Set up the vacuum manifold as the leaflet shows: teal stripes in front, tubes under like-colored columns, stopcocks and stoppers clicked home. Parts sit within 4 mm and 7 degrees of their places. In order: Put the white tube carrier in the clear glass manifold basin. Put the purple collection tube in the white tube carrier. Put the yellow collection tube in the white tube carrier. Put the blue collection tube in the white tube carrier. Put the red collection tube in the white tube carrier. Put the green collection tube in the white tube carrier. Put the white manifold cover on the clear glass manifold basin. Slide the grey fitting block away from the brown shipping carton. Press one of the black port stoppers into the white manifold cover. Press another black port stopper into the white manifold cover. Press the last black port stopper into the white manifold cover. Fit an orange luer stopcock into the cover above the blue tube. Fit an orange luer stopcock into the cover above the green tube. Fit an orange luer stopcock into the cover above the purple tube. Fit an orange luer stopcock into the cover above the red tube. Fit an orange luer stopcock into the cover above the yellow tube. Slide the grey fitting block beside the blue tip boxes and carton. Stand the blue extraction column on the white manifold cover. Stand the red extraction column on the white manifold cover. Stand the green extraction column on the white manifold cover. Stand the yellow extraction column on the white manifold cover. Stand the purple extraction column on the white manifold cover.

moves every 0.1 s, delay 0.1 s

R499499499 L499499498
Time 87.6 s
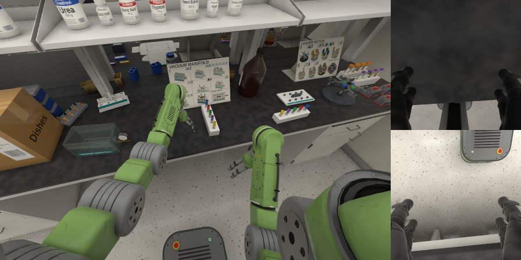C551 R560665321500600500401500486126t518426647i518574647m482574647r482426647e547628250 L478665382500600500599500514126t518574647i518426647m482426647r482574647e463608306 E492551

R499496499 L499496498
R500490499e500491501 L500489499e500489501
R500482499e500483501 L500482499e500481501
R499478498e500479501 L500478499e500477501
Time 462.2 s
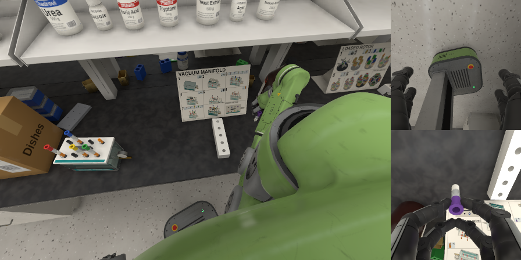C557 R567640368497596527401501485010t519488646i518514646m482504646r482493646e547618289 L396746197528596507478500598126t518574647i518426647m482426647r482574647e439646216 E472558

R433490501
R433490500
R433490499500499502500
R434491498e485495496
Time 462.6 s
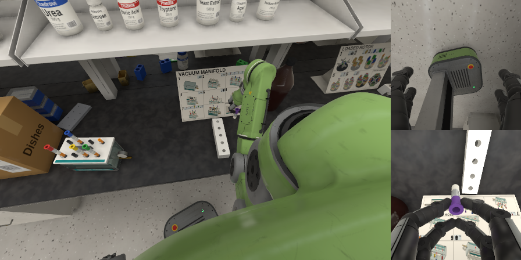C557 R542637369496596527401500484010t519488646i518514646m482504646r482493646e540618287 L396746197528596507478500598126t518574647i518426647m482426647r482574647e439645216 E472558

R434491496e485493497
R434491494e484494501
R433491494e483496505
R434491493501499501500
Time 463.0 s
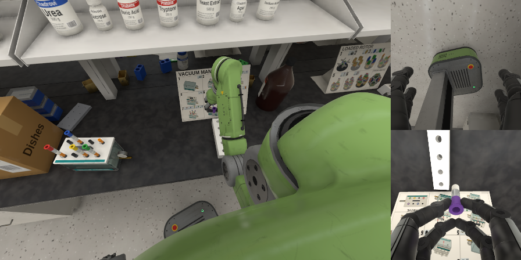C557 R515633367496596527401500484010t519488646i518514646m482504646r482493646e533615287 L396746197528596507478500598126t518574647i518426647m482426647r482574647e439645217 E472558

R434492492
R434493491500499501500e478490508
R434493489e476488508
R435492488e473490509
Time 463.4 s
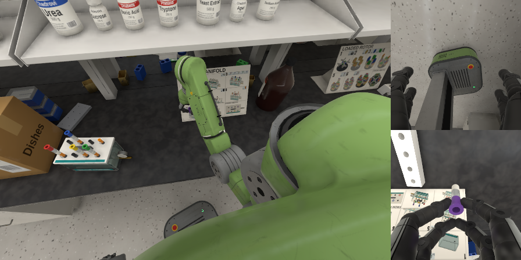C557 R487631363496596527401500483010t519488646i518514646m482504646r482493646e524612290 L396746197528596507478500598126t518574647i518426647m482426647r482574647e439645216 E472558

R435492487e471488508
R435493486e469487507
R436494485500499502500
R436494484
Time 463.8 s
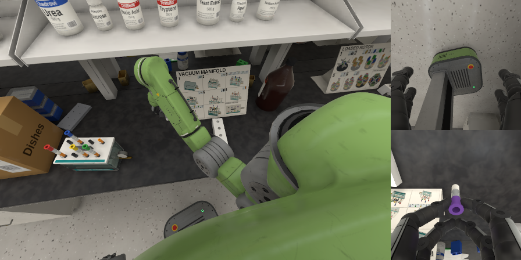C557 R460628358495596527401500483010t519488646i518514646m482504646r482493646e510606294 L396746197529596507478500598126t518574647i518426647m482426647r482574647e439645216 E472558

R436495483
R436496481500499501500
R437496480
R437497480
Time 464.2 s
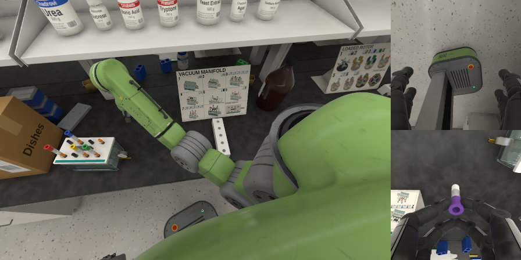C557 R429627350496596527402501482010t519488646i518514646m482504646r482493646e493601296 L396746197529596507478500598126t518574647i518426647m482426647r482574647e439645216 E472558

R437498479500499502500
R438500478
R439502478
R441504479e461473495
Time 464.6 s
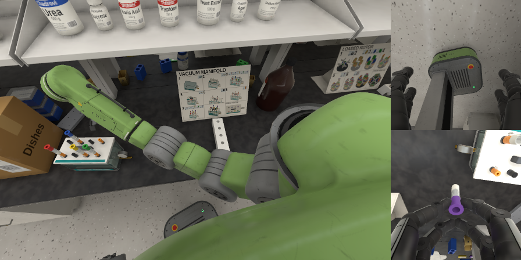C557 R406627342496596527402501482010t519488646i518514646m482504646r482493646e476594295 L396746197529596507478500598126t518574647i518426647m482426647r482574647e440645216 E472558

R450507482500499502500
R461508486
R479506493
R494501498
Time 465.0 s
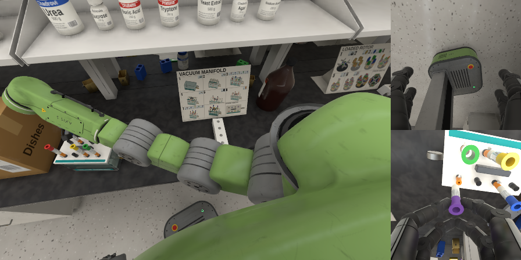C557 R390630336495596526402500481010t519488646i518514646m482504646r482493646e465583294 L397746197529596507478500598126t518574647i518426647m482426647r482574647e440645217 E472558

hold
hold
R502499500
hold
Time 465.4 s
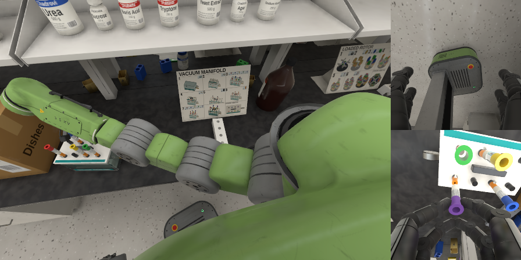C557 R389630336494596526402499481010t519488646i518514646m482504646r482493646e465584294 L396746197528596507478500598126t518574647i518426647m482426647r482574647e440645216 E472558

R501501499500500501500
R503505499
R504505500
hold
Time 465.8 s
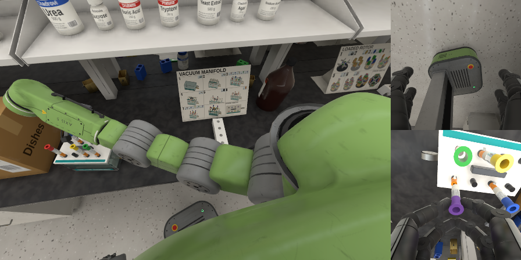C557 R390632336493596526402498481010t519488646i518514646m482504646r482493646e466586294 L396746197529596507478500598126t518574647i518426647m482426647r482574647e440645217 E472558

R503499500
hold
hold
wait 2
R504499499
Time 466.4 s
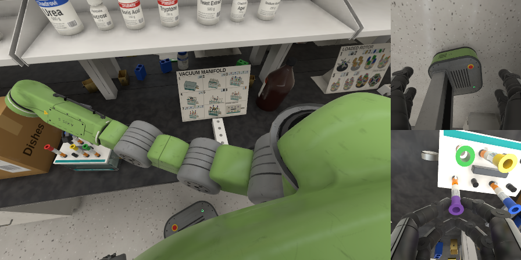C557 R390632336493596526402498481010t519488646i518514646m482504646r482493646e466586294 L396746197529596507478500598126t518574647i518426647m482426647r482574647e440645217 E472558

hold
hold
hold
hold
